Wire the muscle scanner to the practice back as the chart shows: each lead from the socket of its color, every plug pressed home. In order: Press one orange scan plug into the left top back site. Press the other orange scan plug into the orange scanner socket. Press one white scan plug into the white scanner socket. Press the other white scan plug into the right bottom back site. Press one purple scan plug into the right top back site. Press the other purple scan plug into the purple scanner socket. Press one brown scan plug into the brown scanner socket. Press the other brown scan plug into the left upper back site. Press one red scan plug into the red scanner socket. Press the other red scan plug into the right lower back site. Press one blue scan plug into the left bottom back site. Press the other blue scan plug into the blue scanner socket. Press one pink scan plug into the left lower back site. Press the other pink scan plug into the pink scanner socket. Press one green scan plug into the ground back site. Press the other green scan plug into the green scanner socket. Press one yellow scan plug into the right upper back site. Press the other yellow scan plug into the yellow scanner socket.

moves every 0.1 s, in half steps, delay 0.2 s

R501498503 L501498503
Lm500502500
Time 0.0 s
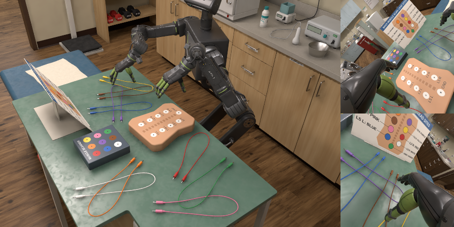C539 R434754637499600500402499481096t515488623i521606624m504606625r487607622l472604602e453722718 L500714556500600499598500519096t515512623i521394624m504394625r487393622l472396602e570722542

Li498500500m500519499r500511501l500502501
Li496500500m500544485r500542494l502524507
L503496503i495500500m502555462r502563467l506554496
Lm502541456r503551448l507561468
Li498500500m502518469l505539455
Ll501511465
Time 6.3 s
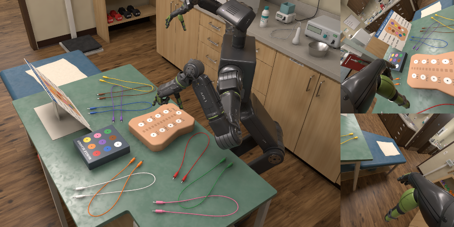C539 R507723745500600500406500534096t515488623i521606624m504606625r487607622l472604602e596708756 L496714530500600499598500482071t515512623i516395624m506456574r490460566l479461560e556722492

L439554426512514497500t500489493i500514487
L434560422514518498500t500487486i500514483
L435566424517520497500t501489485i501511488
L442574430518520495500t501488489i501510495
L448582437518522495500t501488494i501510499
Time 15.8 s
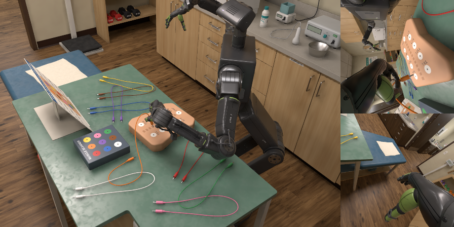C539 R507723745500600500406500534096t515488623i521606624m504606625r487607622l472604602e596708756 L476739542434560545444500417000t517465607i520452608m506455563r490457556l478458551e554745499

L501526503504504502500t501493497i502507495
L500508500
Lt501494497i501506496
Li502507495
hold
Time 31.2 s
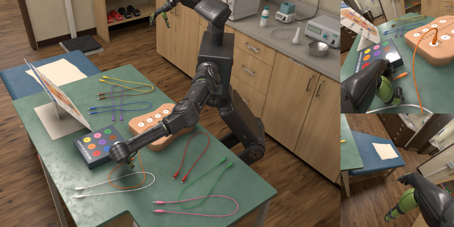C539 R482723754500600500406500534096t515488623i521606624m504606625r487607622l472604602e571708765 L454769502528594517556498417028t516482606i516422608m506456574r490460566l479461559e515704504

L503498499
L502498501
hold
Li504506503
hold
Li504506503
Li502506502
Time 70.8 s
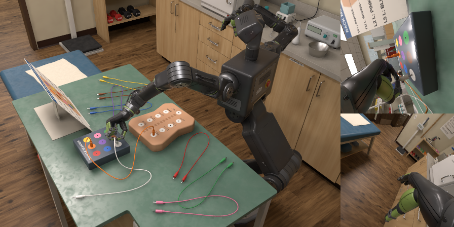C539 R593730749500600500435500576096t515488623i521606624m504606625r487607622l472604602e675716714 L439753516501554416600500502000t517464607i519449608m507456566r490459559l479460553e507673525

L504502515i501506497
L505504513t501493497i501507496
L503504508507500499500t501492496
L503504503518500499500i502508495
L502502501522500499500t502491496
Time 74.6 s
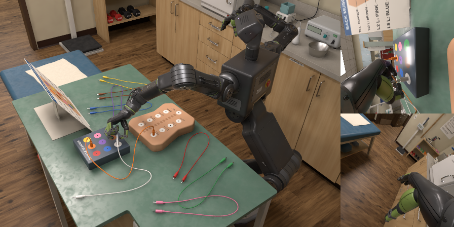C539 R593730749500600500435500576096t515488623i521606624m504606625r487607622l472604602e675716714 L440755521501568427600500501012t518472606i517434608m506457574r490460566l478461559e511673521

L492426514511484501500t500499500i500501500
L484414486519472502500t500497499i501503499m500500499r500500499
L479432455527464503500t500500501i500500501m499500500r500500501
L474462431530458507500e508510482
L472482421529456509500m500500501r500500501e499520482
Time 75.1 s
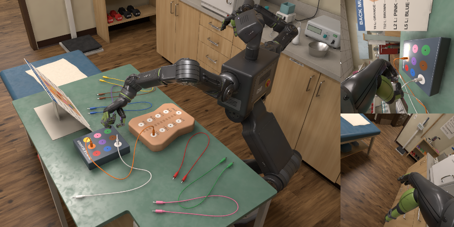C539 R593730750500600500435500576096t515488623i521606624m504606625r487607622l472604602e675715714 L438739522510575435599500516008t518470606i518437607m506457574r490460565l478461559e515668522

L472490426528458511500e494528480
L477494430526458514500e491530481
L480494434526456516500
L480496438524456520500
L480498438521458521500
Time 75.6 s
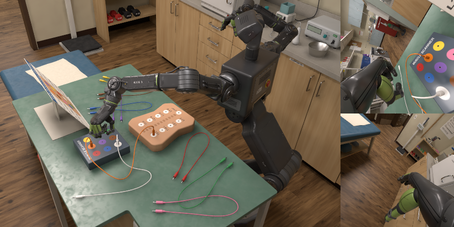C539 R593730749500600500435500576096t515488623i521606624m504606625r487607622l472604602e675716714 L431736503522592467584499555010t518471607i518436608m506457574r490460566l478461559e515674516

L480500438521458523500
L481502441518458524500
L481504441515456525500
L481506441514456528500
L480512443511458529500
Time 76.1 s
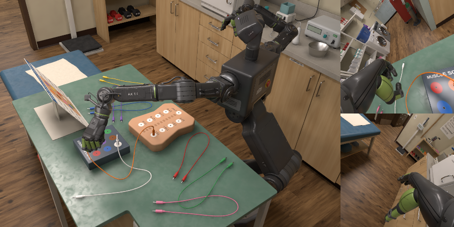C539 R593730749500600500435500576096t515488623i521606624m504606625r487607622l472604602e675716714 L425737487510599494555499584010t518471607i518436608m506457574r490460566l478461559e511683512

L482518443509458528500e486528498
L482528443508458530500e485528500
L483538446506456531500
L487556457501456531500
L488568468499458530500
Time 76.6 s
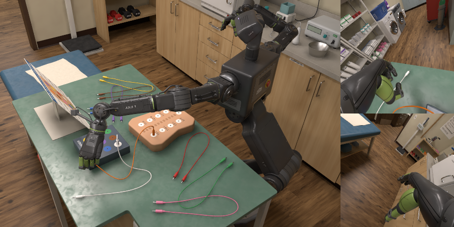C539 R593730749500600500435500576096t515488623i521606624m504606625r487607622l472604602e675716714 L419743471482598504516499599010t518471607i518436608m506457574r490460566l478461559e507692511

L491578476497462530500
L495578482496466524500
L498566490497478516500
L500548496499488508500
L503524499
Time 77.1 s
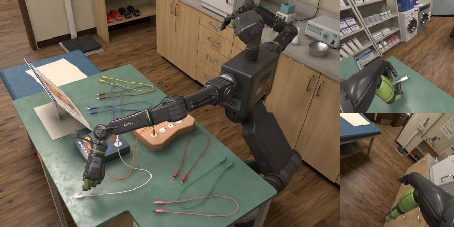C539 R593730749500600500435500576096t515488623i521606624m504606625r487607622l472604602e675716714 L415763462458590492481500598010t518471607i518435608m506457574r490460566l478461559e504703510

L502506501499498502500
L501496503
hold
hold
hold
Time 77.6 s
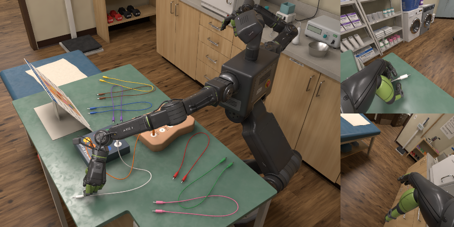C539 R593730749500600500435500576096t515488623i521606624m504606625r487607622l472604602e675716714 L415768462456589490477500597010t518471607i518436608m506457574r490460566l478461559e503708510

L501496503
L500496504
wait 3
L499506493500504500500
L499516484500508500500
L499522482
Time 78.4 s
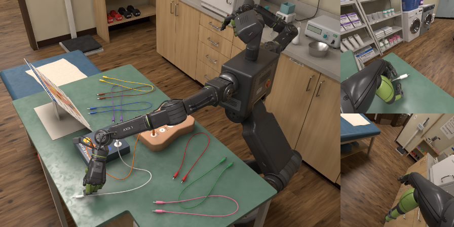C539 R593730749500600500435500576096t515488623i521606624m504606625r487607622l472604602e675716714 L415768462456589490477500597010t518471607i518436608m506457574r490460566l478461559e503708510

L502520486
L504518491
L502514495
L503510499
L502508501
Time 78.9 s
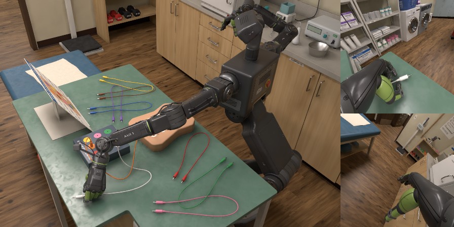C539 R593730749500600500435500576096t515488623i521606624m504606625r487607622l472604602e675716714 L415773458456589492481499598010t518471607i518435608m506457574r490460566l478461559e502713509

L501504503
hold
hold
Lt499495500i500505500
hold
Li500505500
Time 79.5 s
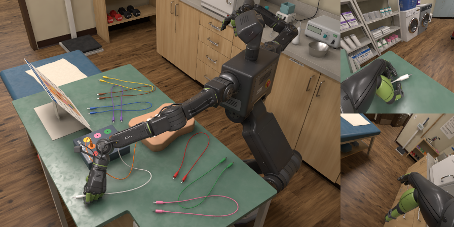C539 R593730749500600500435500576096t515488623i521606624m504606625r487607622l472604602e675716714 L415775458455589492481500598009t518471607i518436608m506457574r490460566l478461559e502715509

Lt500498500i501505500
Li501505500
Lt500498500i501505500
Lt499498500i500505500
Lt499497500i500504500
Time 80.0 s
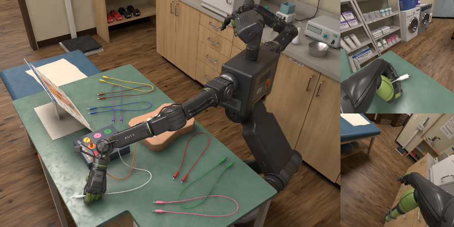C539 R593730749500600500435500576096t515488623i521606624m504606625r487607622l472604602e675716714 L415775458455589492481500598001t518465606i519443608m506457574r490460566l478461559e502715509

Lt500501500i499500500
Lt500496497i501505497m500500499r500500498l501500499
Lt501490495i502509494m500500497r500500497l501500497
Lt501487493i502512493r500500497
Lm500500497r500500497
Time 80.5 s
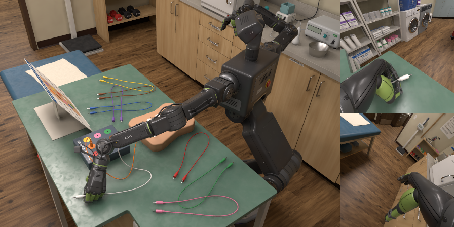C539 R593730749500600500435500576096t515488623i521606624m504606625r487607622l472604602e675716714 L415775458455589492481500598000t518464606i519447607m506457574r490460566l479461559e502715509

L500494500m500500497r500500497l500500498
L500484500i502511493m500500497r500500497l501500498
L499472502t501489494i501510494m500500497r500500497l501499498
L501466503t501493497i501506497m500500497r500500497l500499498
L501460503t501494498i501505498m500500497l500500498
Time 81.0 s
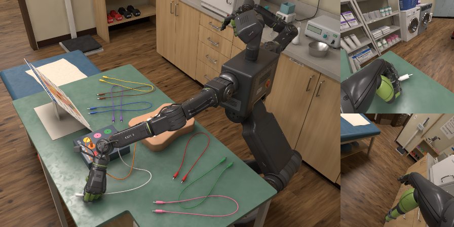C539 R593730749500600500435500576096t515488623i521606624m504606625r487607622l472604602e675716714 L415774458456589492481500598000t518463606i520448607m506457569r490460561l479460555e502714509

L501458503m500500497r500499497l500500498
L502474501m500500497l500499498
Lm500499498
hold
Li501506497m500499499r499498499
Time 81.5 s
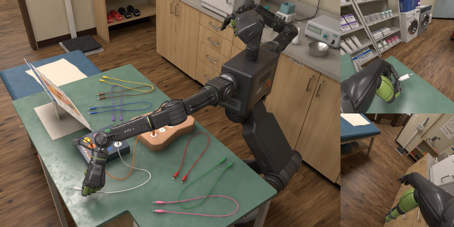C539 R593730749500600500435500576096t515488623i521606624m504606625r487607622l472604602e675716714 L415766458455589492481500598000t517463606i520449608m506457565r490459557l479460552e503708510

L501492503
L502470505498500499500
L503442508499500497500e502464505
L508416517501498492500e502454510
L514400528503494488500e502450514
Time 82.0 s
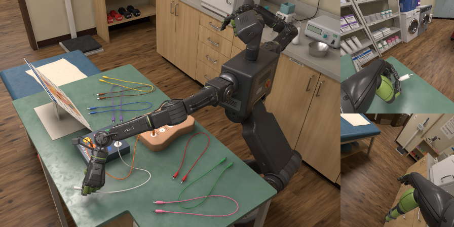C539 R593730749500600500435500576096t515488623i521606624m504606625r487607622l472604602e675716714 L415763458456589491481500598000t517463607i520449608m506455563r490458556l478459551e503706510

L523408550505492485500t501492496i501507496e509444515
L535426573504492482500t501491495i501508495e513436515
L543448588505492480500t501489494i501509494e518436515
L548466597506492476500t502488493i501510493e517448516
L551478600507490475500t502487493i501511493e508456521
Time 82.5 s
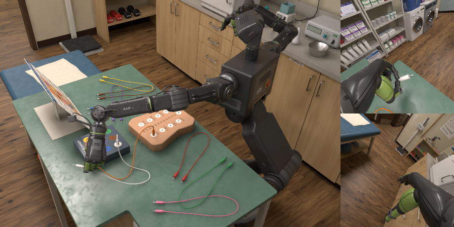C539 R593730749500600500435500576096t515488623i521606624m504606625r487607622l472604602e675716714 L420741469467594492476500597000t517463607i521449608m506455563r490458556l478459551e505691513

L553486601509490476500t503486492i503512492e504464520
L551490600509490476500e502470521
L550494602509490476500i503513491e496476524
L552498603511488476500e493480525
L552498603511488476500e491474533
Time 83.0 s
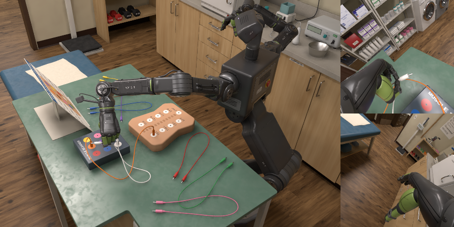C539 R593730749500600500435500576096t515488623i521606624m504606625r487607622l472604602e675715714 L435735496488599495467500594000t517463606i519449608m506455563r490458556l478459551e508679518

L551498600511490476500e492468542
L551500600513490477500e493462554
L552500603512490479500e494468548
L551498600510492483500e493480534
L546500591509492484500e495486526
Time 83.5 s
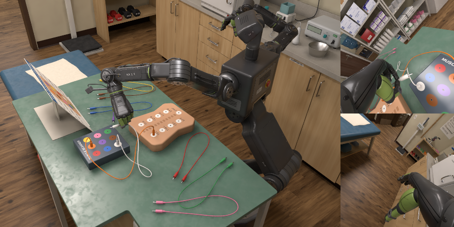C539 R593730749500600500435500576096t515488623i521606624m504606625r487607622l472604602e675716714 L450735524510599504458500591000t517463607i519449608m506455563r490458556l478459551e506670529

L541500580508494488500
L533500563506496492500
L524500544505496494500
L513500524t502487493i502511493
Lt502489494i502510494r500499499
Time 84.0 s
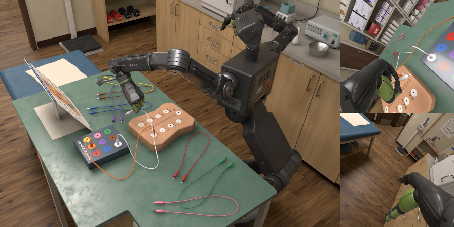C539 R593730750500600500435500576096t515488623i521606624m504606625r487607622l472604602e675715714 L462735548521597511453500588000t517463607i519449608m507455563r490458556l478459551e506665537

Lt501493496i501506496m500499499l500499499
hold
hold
hold
L501500498
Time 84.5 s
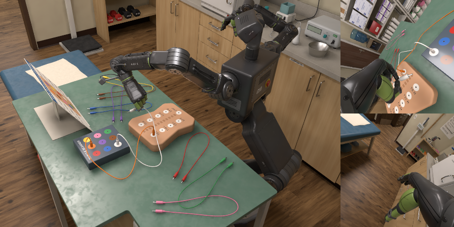C539 R593730750500600500435500576096t515488623i521606624m504606625r487607622l472604602e675715714 L464735551523597512452500588000t517463607i519449608m507455562r490457555l478458550e505665537

hold
L500500496
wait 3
B500500503
B502499510
B504497522
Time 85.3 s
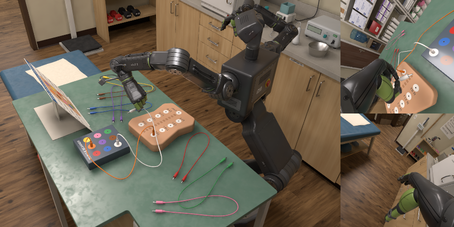C539 R593730750500600500435500576096t515488623i521606624m504606625r487607622l472604602e675715714 L463735550523597512452500588000t517463607i519449608m507454562r490457555l478458550e505665537

B505496533
B507495543
B509494552
B510493561
L499500502 B511493567
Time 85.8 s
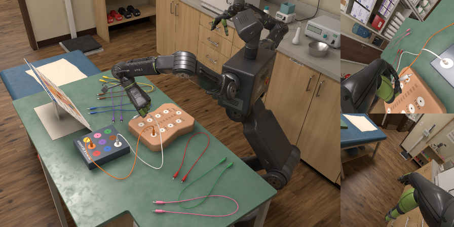C539 R575730751500600500427500568096t515488623i521606624m504606625r487607622l472604602e663715724 L470735538521597515442500582000t517463607i519449608m507454562r490457555l478458550e511665531

B512492572
B513492575
B513492577
B513492576
B512492574
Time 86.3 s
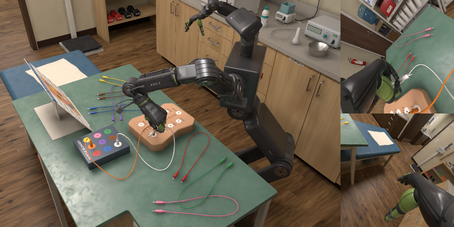C539 R533730746500600500411500546096t515488623i521606624m504606625r487607622l472604602e627715743 L489735513516597520422500563000t517463607i519449608m507454562r490457555l478458550e530665518

B512492571
B511493565
B510494558
B508494549
B506495540
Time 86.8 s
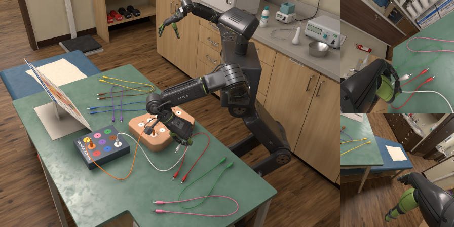C539 R494730730500600500402500520096t515488623i521606624m504606625r487607622l472604602e584715753 L514735494510597524408500540000t517463607i519449608m507454562r490457555l478458550e554665509

B505497530
B503498519
hold
hold
hold
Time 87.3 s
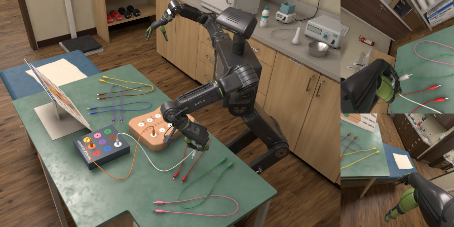C539 R479730720500600500400500508096t515488623i521606624m504606625r487607622l472604602e562715753 L527735487507597525404500529000t517463607i519449608m507454562r490457555l478458550e566665507

hold
hold
hold
L499498508500514500500
L497498516500528500500
L494498524500542500500
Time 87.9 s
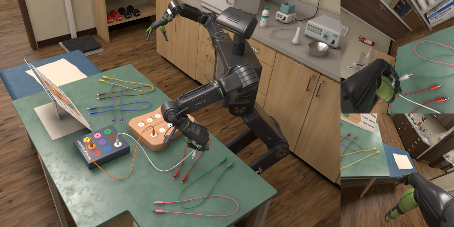C539 R479730720500600500400500509096t515488623i521606624m504606625r487607622l472604602e562715753 L527735487507597525404500529000t517463607i519449608m507454562r490457555l478458550e566665507

L492498527500550500500
L492498527502554501500
L493498525502554501500
L492498523500554500500t502492496i502507496m500501501
L492498523500554500500
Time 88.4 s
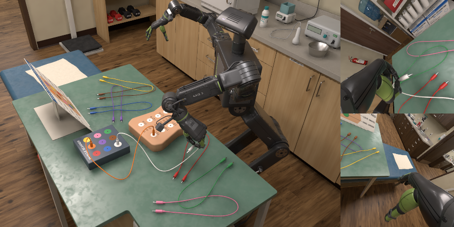C539 R479730720500600500400500509096t515488623i521606624m504606625r487607622l472604602e562715753 L525735493517596520423500564000t517463607i519449608m507454562r490457555l478458550e568663510

L494498524502554501500
L495498522502554501500
L494500519500554500500t501495498i495503498r500500501l501501501e524506491
L493500521500552500500m500500502r500501502l501501502e526520477
L493498521501552498500m500500503r500501503e527524475
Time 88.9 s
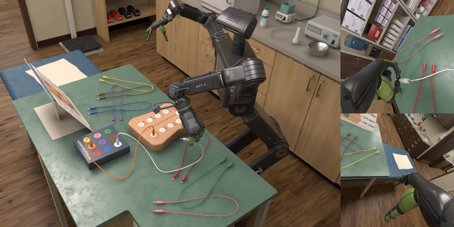C539 R479730720500600500400500509096t515488623i521606624m504606625r487607622l472604602e562715753 L524735499525596510466500594000t517462607i525450608m507455563r490457555l478458550e573661510

L494498519500554500500t502494497i501505497m500500502e528516482
L494500519500554500500e530512487
L494498519501554498500t502493496i501506496m500500499r500499499
L494498519501554498500
L494498519500554500500m500500498r500499498l500500499
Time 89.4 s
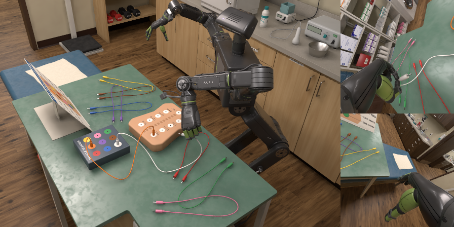C539 R479730720500600500400500509096t515488623i521606624m504606625r487607622l472604602e562715753 L522735504527596495517500599000t517463607i520449608m507455565r490458558l478459552e581665505

L494500519500554500500
L494500519500554500500
L494500519500554500500
L494498519498554499500
L494498519498554499500
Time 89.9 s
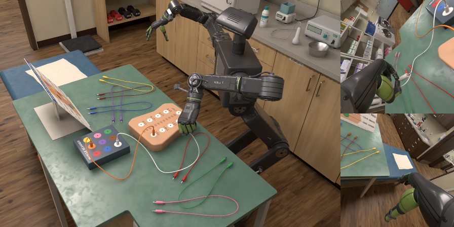C539 R479730720500600500400500509096t515488623i521606624m504606625r487607622l472604602e562715753 L519735509523596481564500577000t517463607i519449608m507455563r490457556l478459551e590672500

L492498518498554499500
L492500518498554499500
L493500521498554499500t502492496i502507496
L493498521497554501500t501493496i501506496
L492498518497554501500t501491495i500508495
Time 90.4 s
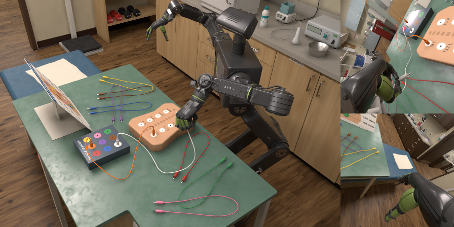C539 R479730720500600500400500509096t515488623i521606624m504606625r487607622l472604602e562715753 L517735514511595470594500535000t517463607i519449608m507455563r490457556l478459551e599684495

L492498518497554501500t502490494
L493498521497554501500t502489494i501510494
L493498521497554501500t502487493i500511493
L491500520497554501500t503486492i500512492
L491500520497554501500t503485491i502512491
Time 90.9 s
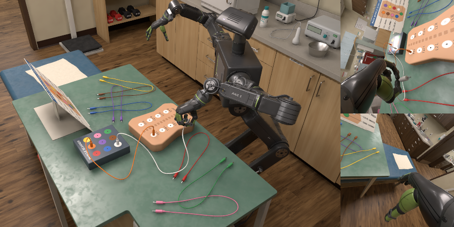C539 R479730720500600500400500509096t515488623i521606624m504606625r487607622l472604602e562715753 L514735520494594466599500483000t517463607i522449608m507455563r490457556l478459551e607693494

L493498521497554503500
L493498521497554503500i503512491
L493500521497554503500
L493500521497554503500
L492500523496554505500
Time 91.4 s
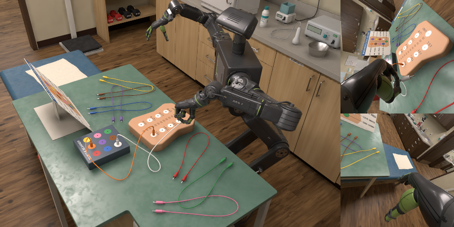C539 R479730720500600500400500509096t515488623i521606624m504606625r487607622l472604602e562715753 L512735526476593471577500436000t516462607i519450608m507455563r490457556l478459551e608699492

L492500523498554505500
L492498523498554505500
L492498523498554505500
L491500524498554505500t503487492i502511492r500500499
L491500524499554506500t504485491i503512491
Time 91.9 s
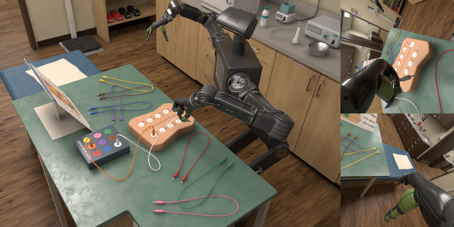C539 R479730720500600500400500509096t515488623i521606624m504606625r487607622l472604602e562715753 L509735533460591485535500406000t516462607i519450608m507455563r490457556l478459551e600707489

L491500524499554506500t503487492i502511492
L492500527501554507500t503488493i502510493m500499499l500499499
L491500529501552507500t503489494i502509494
L491498529503552508500t503490495i502508495
L490498531503554508500t502493496i501506496
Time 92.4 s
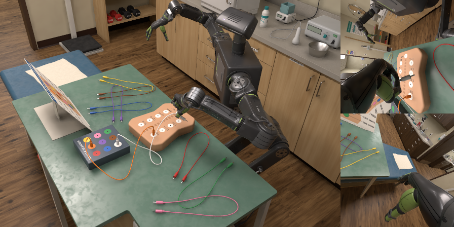C539 R479730720500600500400500509096t515488623i521606624m504606625r487607622l472604602e562715753 L507735541453588508484500401000t516462607i520450608m507455563r490457556l478458551e586715486

L492500532505554509500t503492496i502507496
L491500533505552509500i502507495
L491500535507552510500
L487500538508552510500
L487500543511552509500
